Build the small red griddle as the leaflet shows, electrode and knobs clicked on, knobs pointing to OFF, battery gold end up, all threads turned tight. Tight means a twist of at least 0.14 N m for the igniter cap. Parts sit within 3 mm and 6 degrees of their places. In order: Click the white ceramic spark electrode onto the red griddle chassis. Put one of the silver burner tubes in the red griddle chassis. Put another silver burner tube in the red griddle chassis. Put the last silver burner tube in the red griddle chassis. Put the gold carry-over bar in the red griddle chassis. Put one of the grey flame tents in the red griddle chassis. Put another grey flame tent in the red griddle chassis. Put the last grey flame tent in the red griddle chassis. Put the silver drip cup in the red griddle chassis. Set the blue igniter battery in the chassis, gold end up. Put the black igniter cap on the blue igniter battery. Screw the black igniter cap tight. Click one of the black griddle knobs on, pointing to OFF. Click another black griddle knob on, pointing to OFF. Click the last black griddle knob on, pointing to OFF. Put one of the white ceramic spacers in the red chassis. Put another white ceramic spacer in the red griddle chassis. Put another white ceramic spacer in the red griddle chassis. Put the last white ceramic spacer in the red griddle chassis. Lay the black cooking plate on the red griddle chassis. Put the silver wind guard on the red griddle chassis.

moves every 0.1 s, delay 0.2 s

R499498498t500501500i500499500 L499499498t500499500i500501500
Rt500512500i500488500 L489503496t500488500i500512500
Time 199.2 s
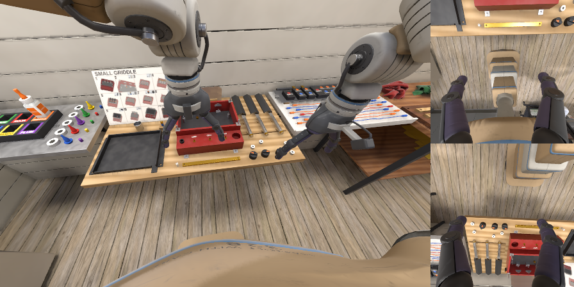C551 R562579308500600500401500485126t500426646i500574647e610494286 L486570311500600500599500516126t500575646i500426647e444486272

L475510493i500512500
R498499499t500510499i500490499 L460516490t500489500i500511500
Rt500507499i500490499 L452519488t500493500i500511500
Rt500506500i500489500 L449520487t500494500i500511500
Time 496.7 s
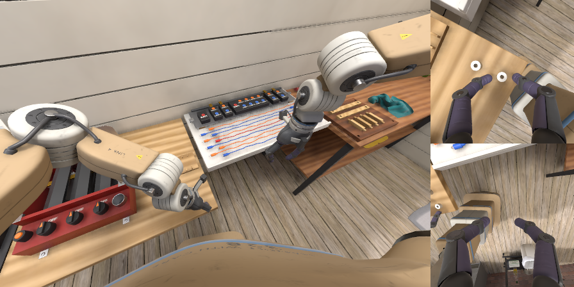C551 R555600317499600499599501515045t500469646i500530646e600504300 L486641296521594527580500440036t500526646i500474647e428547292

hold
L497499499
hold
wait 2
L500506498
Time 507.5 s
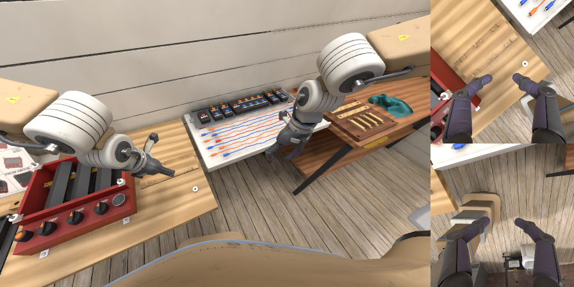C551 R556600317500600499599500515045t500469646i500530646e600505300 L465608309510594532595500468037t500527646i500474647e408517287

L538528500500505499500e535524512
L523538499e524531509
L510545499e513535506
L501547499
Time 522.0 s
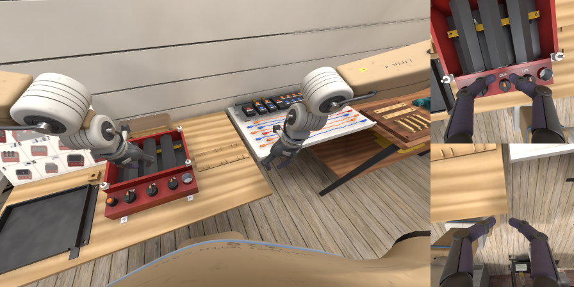C551 R555615317500600499599500515022t500480646i500519647e603516306 L436607314496597525599500516022t500520646i500481647e398515281

B492547510
B494540508
B495531506
B497520504
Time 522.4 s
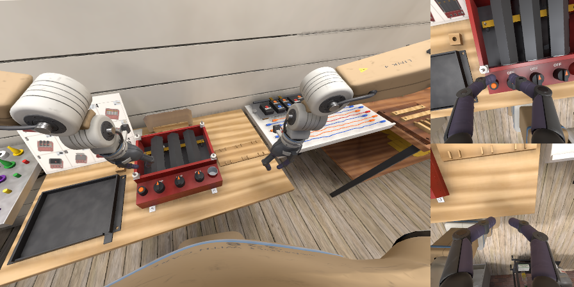C551 R556614317500600499599500515022t500480646i500519647e600516306 L437607314496597525599499516022t500520646i500481647e396515280

B498510502
B500507501
B500512502
B499523505
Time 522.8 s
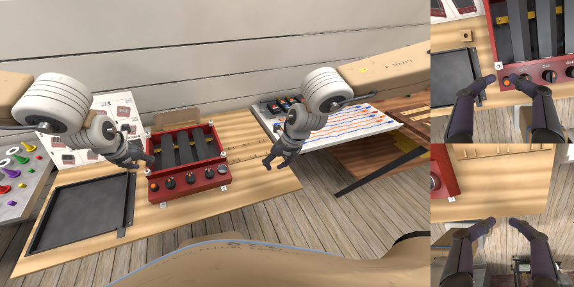C551 R556615317500600499599500515022t500480646i500519647e600516305 L437607314496597525599500516022t500520646i500481647e395515280

B499534507
B499544508
B498553509
B497559511
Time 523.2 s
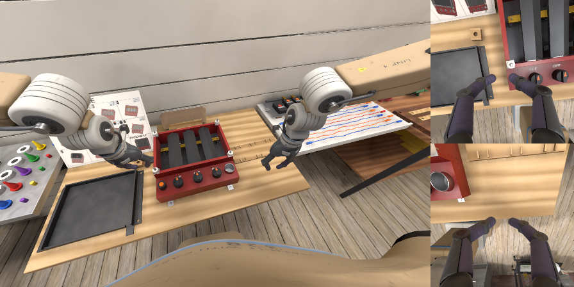C551 R554614317500600499599500515022t500480646i500519647e601515306 L435607314496597525599500516022t500520646i500481647e396515280

B497566513
B498569513
B497571513
B497572514
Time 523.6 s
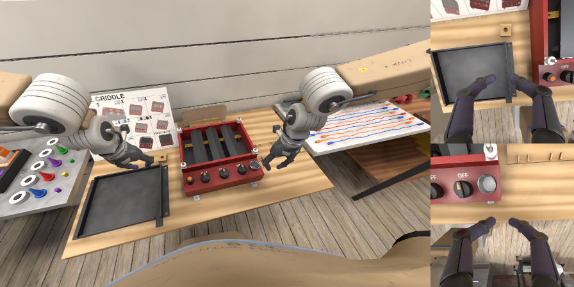C551 R555614317500600499599501515022t500480646i500519647e599515306 L436607314496597525599500516022t500520646i500481647e394515280

B497571514
B498567513
B497563512
B498554510
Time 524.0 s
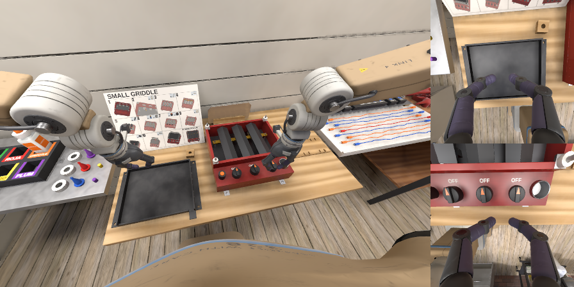C551 R555614317500600499599500515022t500480646i500519647e600515305 L436607314496597525599499516022t500520646i500481647e395515280

B498548509
B499538507
B499528505
B499515503
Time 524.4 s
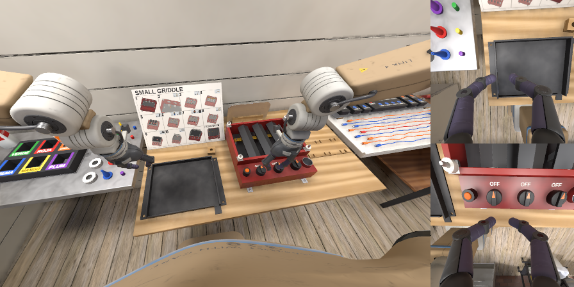C551 R556614317500600499599500515022t500480646i500519647e602516306 L437607314497597525599499516022t500520646i500481647e397515280

hold
hold
hold
hold
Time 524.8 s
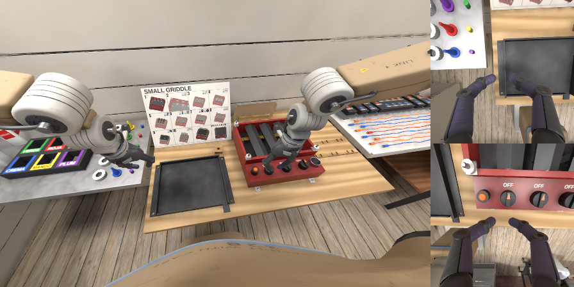C551 R555615317499600499599501515022t500480646i500519647e600516305 L436607314496597525599500516022t500520646i500481647e395515280

hold
hold
hold
hold
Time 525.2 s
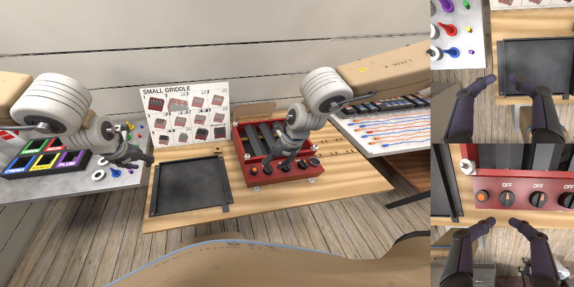C551 R555614317500600499599500515022t500480646i500519647e600515305 L436607314496597525599500516022t500520646i500481647e395515280

R486492501502500500500 L501513499
R470485503505500501500 L502528498
R454487505508500501500 L502540498
R447494506509499501500 L501543498
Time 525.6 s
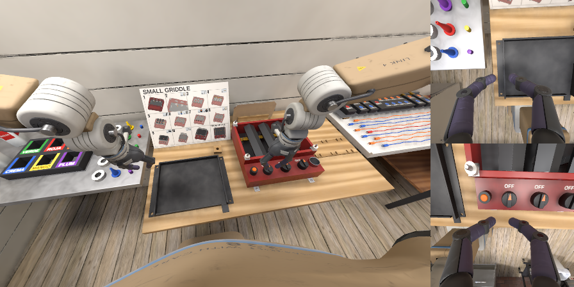C551 R547611318499600504599501515022t500480646i500519647e595514307 L437614314496597525599500516022t500520646i500481647e395519281

R442498507509499501500 L503545498
R443500507509500502500 L503544497
R445504507510500502500e444504504 L503536498
R447511506511499502500 L502527498
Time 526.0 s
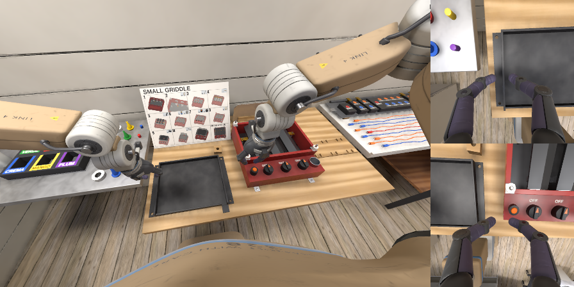C551 R528611321498599514599500515023t500480646i500519647e575513311 L438631313496597525599500516022t500520646i500481647e398533285

R460523505508499502500 L501513498
R473534503504500501500
R487542502502500501500
R497544500
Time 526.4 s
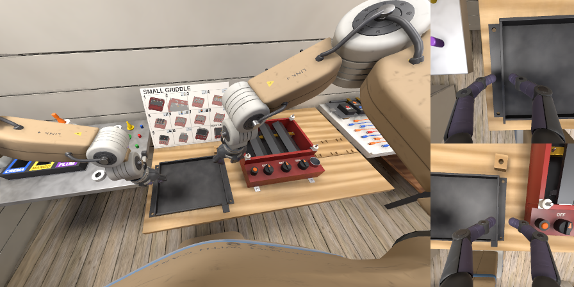C551 R509622324497597525599500516023t500480646i500519647e556520312 L439639313496597525599500516022t500520646i500481647e399538286

R502541500
R502534499 L501499499500500501500
R502520499
R502506499
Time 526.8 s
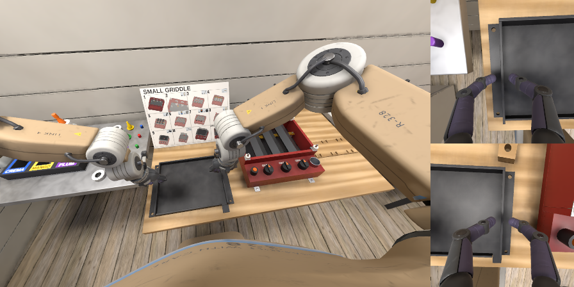C551 R508637324496597525599500516023t500480646i500519647e552534313 L438639313496597525599500516022t500520646i500481647e399538286

L501498499
hold
hold
hold
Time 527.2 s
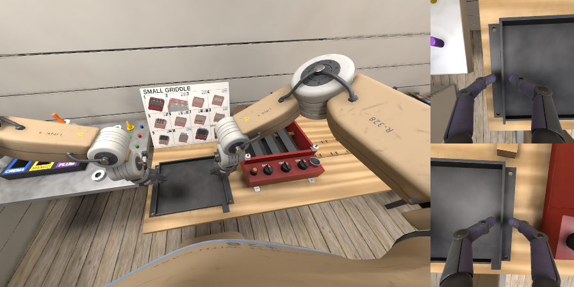C551 R509639324496597525599500516023t500480646i500519647e552535313 L438639313496597525599500516022t500520646i500481647e400538286

hold
L501498500
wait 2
L501499499
hold
R501500500 L501500499
R501506499 L501506498
R501513499 L501513498
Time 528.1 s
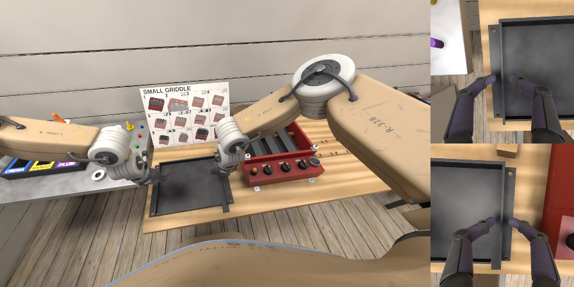C551 R509639324496597525599500516023t500480646i500519647e552535313 L438639313496597525599500516022t500520646i500481647e400539286

R500517498 L501517498
R500516499 L500516499501501499500
R501510499 L500510498
hold
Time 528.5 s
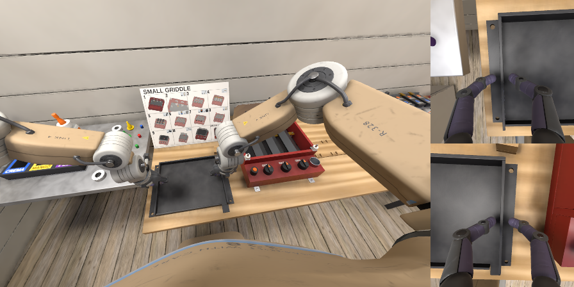C551 R509644324496597525599500516023t500480646i500519647e551540312 L439644313496597525599500516022t500520646i500481647e400543286

R501499498501500500500
hold
hold
hold
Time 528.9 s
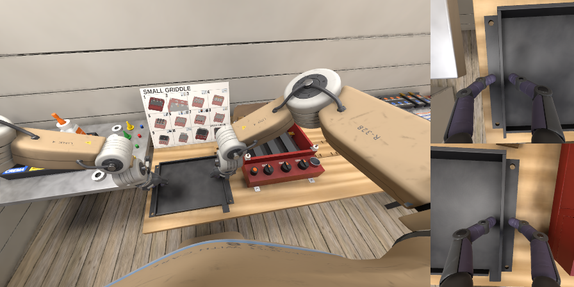C551 R509646324496596526599500516023t500480646i500519647e551541312 L438646313497597526599499515022t500520646i500481647e400544285

Rt500504500i500494500 Lt500496500i500505500
hold
Rt500504500i500494500 Lt500496500i500505500
Rt500504500i500494499 Lt500496500i500505500
Rt500504500i500494499 Lt500496500i500505500
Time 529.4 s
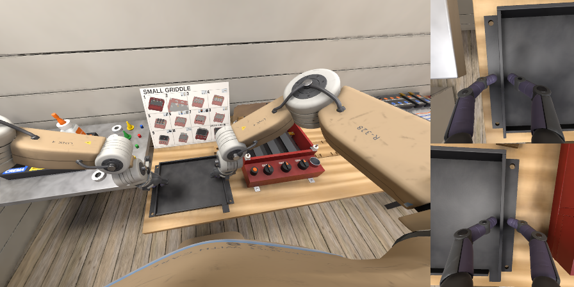C551 R509646324496596526599500516015t500484646i500515647e551541312 L439646313497597526599499515015t500516646i500485647e400544285

Rt500504500i500495500 Lt500496500i500505500
Rt500504500i500495500 Lt500496500i500505500
Rt500504500i500496500 Lt500496500i500506500
Rt500507497i500489495 Lt500496500i500501499
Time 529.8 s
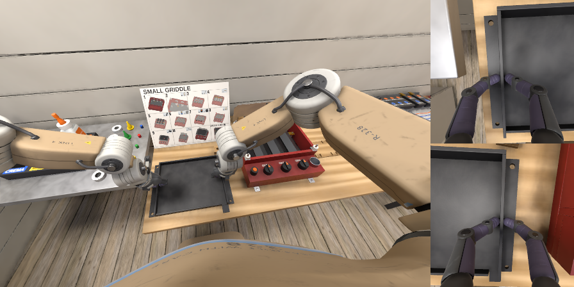C551 R509646324496596526599500516004t500488646i500509647e551541312 L438646313497597526599499515005t500511646i500490647e400544285

Rt500523486i500466477 Lt500493497i500513494
Rt500535474i500452456 Lt500477486i500536476
Rt500538470i500450449 L501499499t500465473i500550454
R501498499i500450449 Lt500462469i500552447
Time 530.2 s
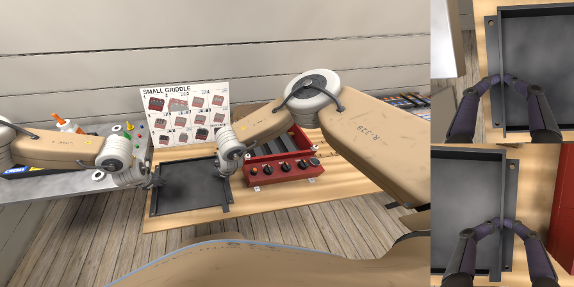C551 R509646324496596526599500516000t500491645i500507646e551541312 L439646313497597526599499515000t500508645i500492646e400544285

Ri500450450 Li500552448
Lt500463471
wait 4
L501497498
hold
hold
hold
R501481499 L500481499e501485501
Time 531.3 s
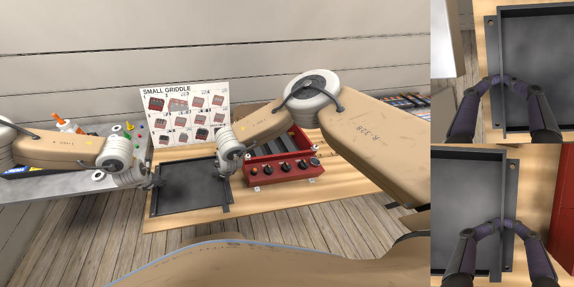C551 R509647324496596526599500516000t500492644i500507645e550541312 L439647313497597526599499515000t500507645i500492646e400544285

R501464499 L500464499
R501453499 L501452500
R501451499 L501447499
R501448499 L501447499
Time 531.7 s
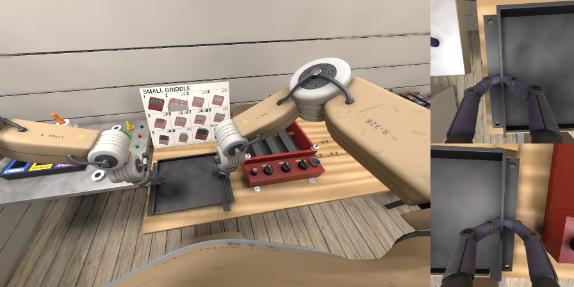C551 R509633324496596526599500516000t500492644i500507645e552533312 L439633312497597526599499515000t500507645i500492646e399536285

R502449500 L502450501
R507453507 L507455507
R513460515 L512459515
R520471525 L520470525
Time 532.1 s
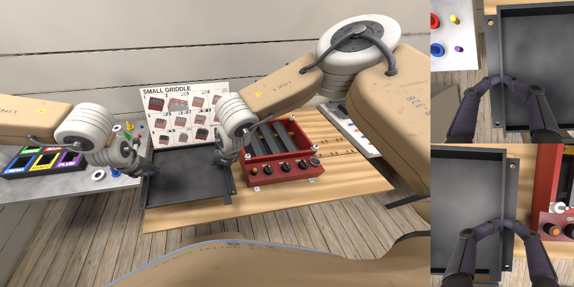C551 R510616325496596526599500516000t500492644i500507645e557519312 L439617314497597526599499515000t500507645i500492646e398522283

R525483532 L525482532
R528492536 L528491536
R528495535 L528495536
R525496531 L525497531
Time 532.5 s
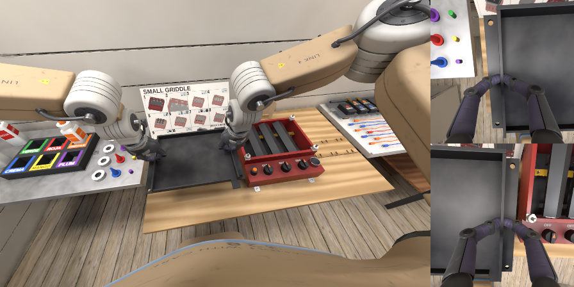C551 R518609338496597526599500516000t500492644i500507645e567515311 L448609326496597525599500516000t500507645i500493646e408518287

R521496526 L520497526501500500500
R512497514 L512496515
R504497504
hold
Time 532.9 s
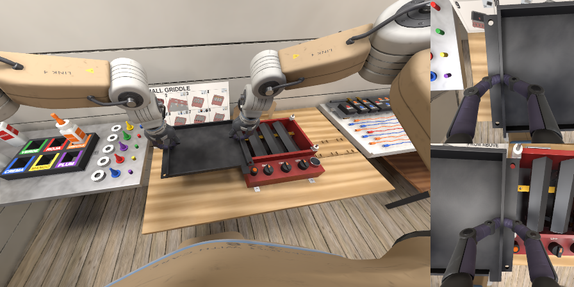C551 R526609348496597526599500516000t500492644i500507645e573516311 L456609337496597525599500516000t500507645i500493646e419520290

hold
hold
B501494500
B503484500
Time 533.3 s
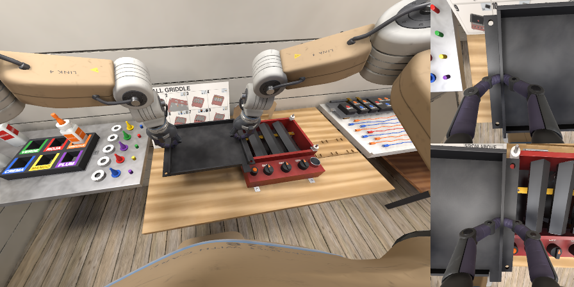C551 R527609349496596526599500516000t500492644i500507645e573516311 L456609337496597526599500516000t500507645i500492646e419520290

B505472500
B506462500
B508452501
B509444501
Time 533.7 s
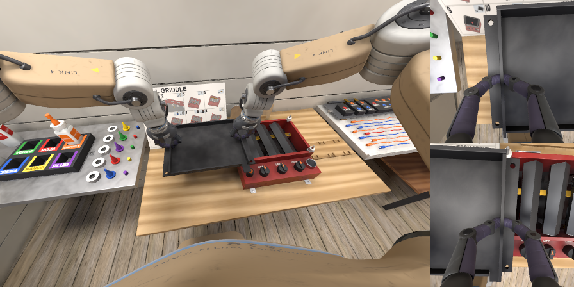C551 R527609349496596526599500516000t500492644i500507645e572516311 L457609338496597526599500516000t500507645i500492646e418520289

B511437500
B511433500
B512431500
B512431500
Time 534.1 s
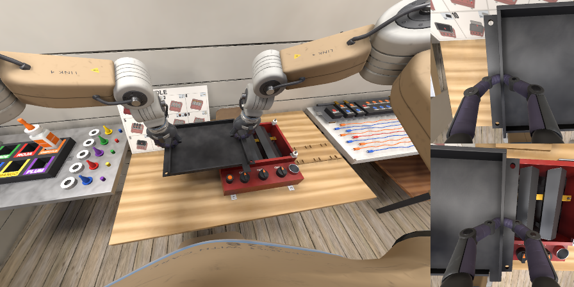C551 R527609349496596526599500516000t500492644i500507645e570516310 L456609337496597526599500516000t500507645i500493646e416520289

B511433500
B510436501
B509444501
B508452500
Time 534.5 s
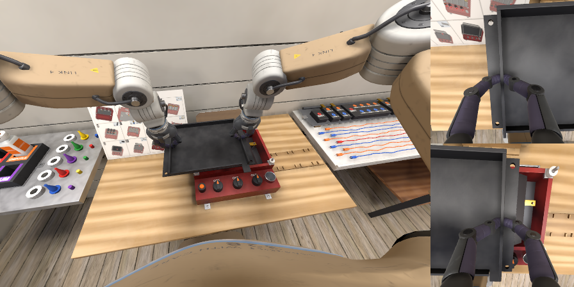C551 R526609349496596526599500516000t500492644i500507645e573516311 L456609337496597526599500516000t500507645i500493646e419520290

B507460500
B505471500
Rt500536472i500450449 B503483500
hold
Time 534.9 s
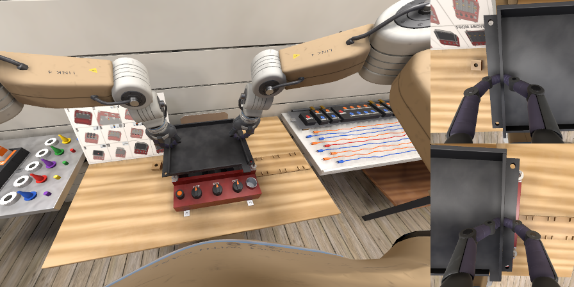C551 R526609349496596526599500516000t500492644i500507645e572516311 L456609337496597526599500516000t500507645i500492646e418520289

hold
hold
hold
hold
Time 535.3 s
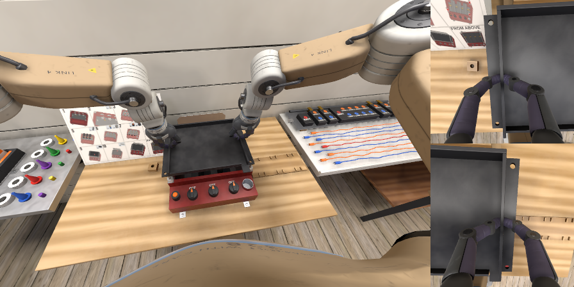C551 R526609349496596526599500516000t500492644i500507645e573516312 L456609337496597526599500516000t500507645i500492646e419520290

R505504499 L505504499
R508510499 L507511499
R506509498 L506509499
R503501498
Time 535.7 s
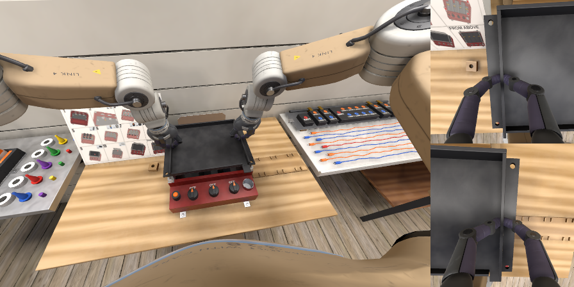C551 R528612349496596526599500516000t500492644i500507645e574517312 L458612338496597526599500516000t500507645i500492646e421522291

hold
hold
hold
hold
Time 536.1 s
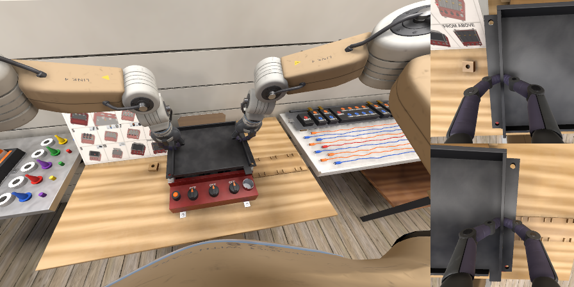C551 R529613349496596526599500516000t500492644i500507645e575518312 L458613338496597526599500516000t500507645i500492646e421523291

hold
R499497499 L499498498
R498498499 L498499498
R498499498499500500500 L497500499499500499500
R498499498 L497500499
R498500498 L498500498
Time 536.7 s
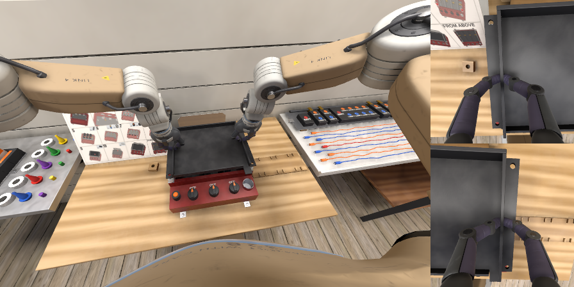C551 R528613349496597526599500516000t500492644i500507645e574518312 L458614338496597525599500516000t500507645i500492646e421523291

R499501498 L499501498
R500502498 L500502498
R500502498 L500502498
R500502498 L500502498
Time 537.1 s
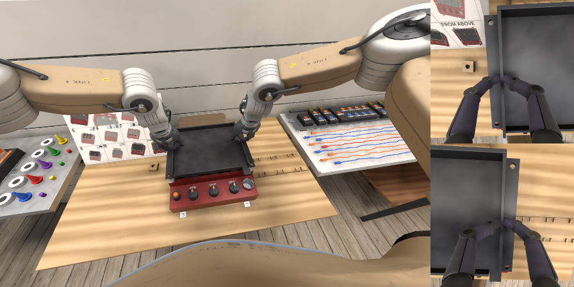C551 R528615349496597525599500516000t500492644i500507645e573520312 L458615338497597525599499516000t500507645i500492646e421524291

R500502498 L500502498
R500502498 L500502498
R500502498 L500502498
R500502498 L499502498
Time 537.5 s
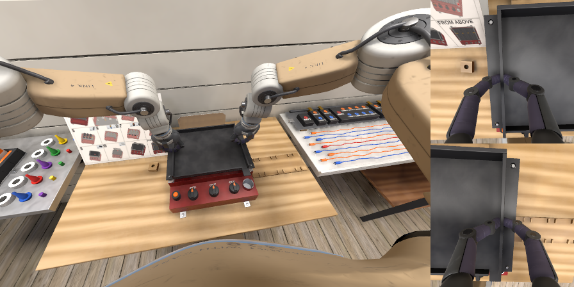C551 R528617349496597525599500516000t500492644i500507645e573521313 L458617338497597525599499516000t500507645i500492646e421526291

R500502498 L499502498
R500501498 L499501498
hold
R500499499
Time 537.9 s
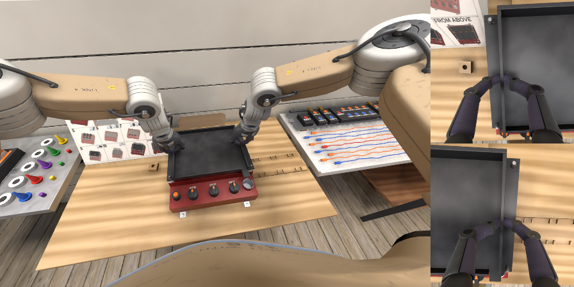C551 R528619349496597525599500516000t500492644i500507645e573522313 L458619338497597525599499516000t500507645i500492646e421527292

hold
R500496498 L500496498
hold
hold
hold
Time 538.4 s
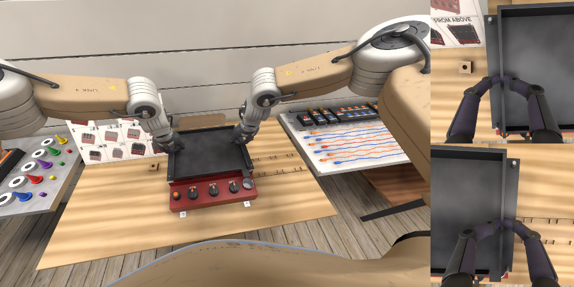C551 R528619349496597525599500516000t500492644i500507645e573522313 L458619338497597525599499516000t500507645i500492646e421527291

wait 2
R500499499t500527483i500459468 L499499499t500472482i500542468
Rt500509496i500485493 Lt500491496i500515494
Rt500499500i500501500 Lt500501500i500499500
Rt500497500i500503500 Lt500503500i500497500
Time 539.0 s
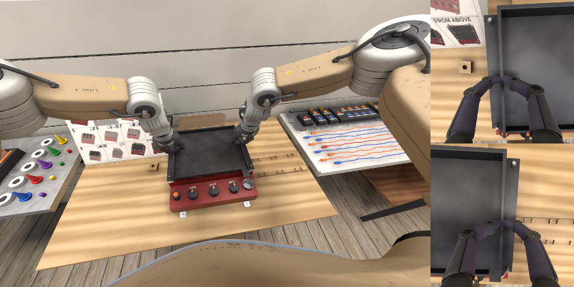C551 R528619349496597525599500516000t500491645i500507646e573522313 L458619338497597525599499516000t500508645i500492646e421527292

Rt500495500i500506500 Lt500505500i500494500
Rt500491500i500510500 Lt500509500i500490500
Rt500492501 Lt500509501i500492500
Rt500497501i500505501 Lt500504501i500495500
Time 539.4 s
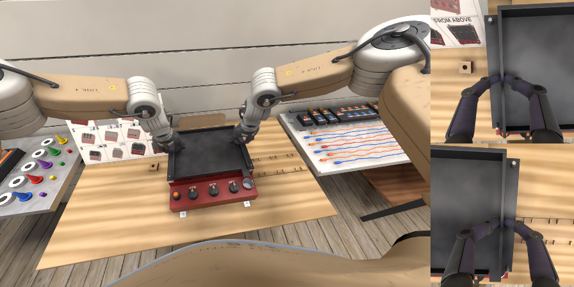C551 R528619349496597525599500516015t500483645i500515646e573522313 L457619338497597525599499516015t500516645i500484647e421527292

R500494498 L500495498i500499500
R501478497 L500481498
R505463493499500499500t500492500i500508500 L500467499t500499500i500502500
R517463480496501499500t500487500i500512500 L500462499t500494498i500508497
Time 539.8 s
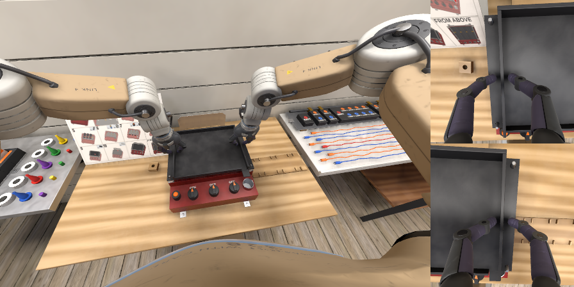C551 R528616349496597525599500516020t500482646i500518647e574520313 L458617338497597525599499516020t500518646i500482647e421525291

R529474466492501498500 L500468498t500498500i500502500
R536482458490500498500 L500480498t500500501
R537486457489500498500 Lt500502501
R537488457489501498500 L500499499i500498501
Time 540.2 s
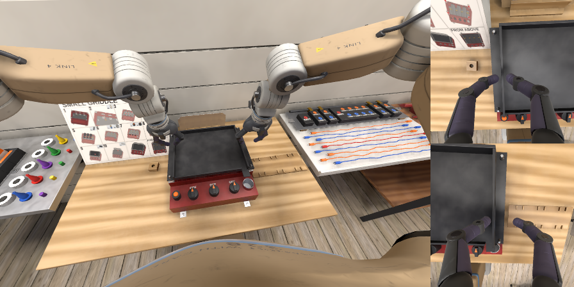C551 R538605338498598517599499516043t500469646i500529647e585512309 L458605338497597525599499516014t500516646i500485646e420518290

R536488458489501498500
R531489463491500498500e528494486 Li500499500
R523492472493500499500e520494488
R513495483
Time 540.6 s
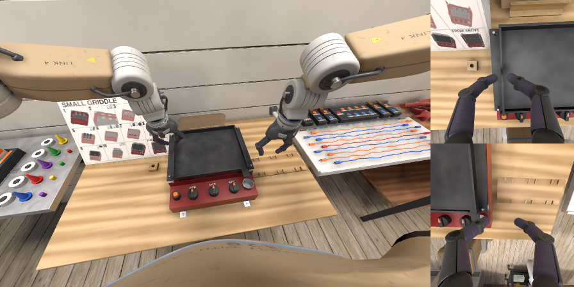C551 R552600322500600504599500515045t500469646i500530647e599509303 L458605338497597525599499516017t500517646i500484647e420518290

hold
R499499498499500499500
hold
hold
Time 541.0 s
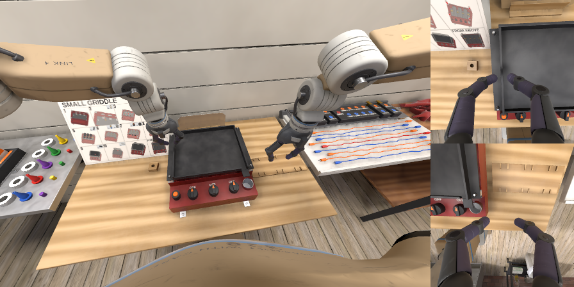C551 R555600318500600501599500515045t500469646i500530647e602508301 L457605339497597525599499516017t500517646i500483647e420518290

hold
hold
R499498498 L498499498
R498498498
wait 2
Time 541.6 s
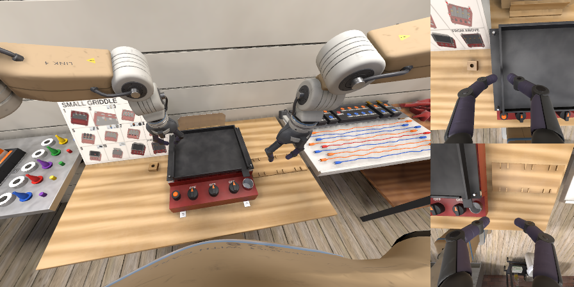C551 R555600318500600500599500515045t500469646i500530647e601508301 L457605338497597525599499516017t500517646i500483647e420518290

hold
B500500499
B500499493
B501499483
B501498470
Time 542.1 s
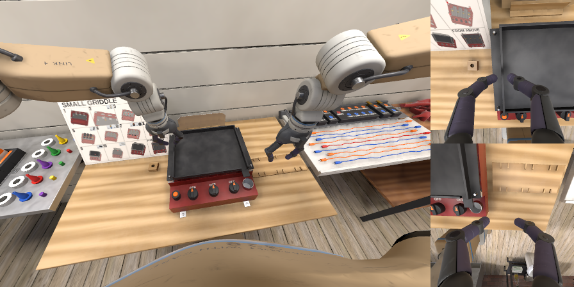C551 R555599318501600500599499515045t500469646i500530647e602508301 L457605338497597525599499516017t500517646i500483647e420518290

B502497459
B502495447
B502494439
B502494430
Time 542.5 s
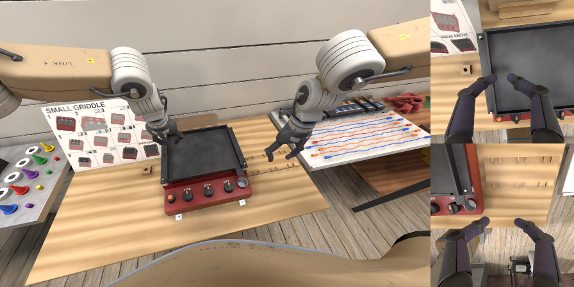C551 R555599318501600500599499515045t500469646i500530647e602508301 L457605338497597525599499516017t500517646i500483647e420518290

B502493424
B503493420
B503493417
B503493416
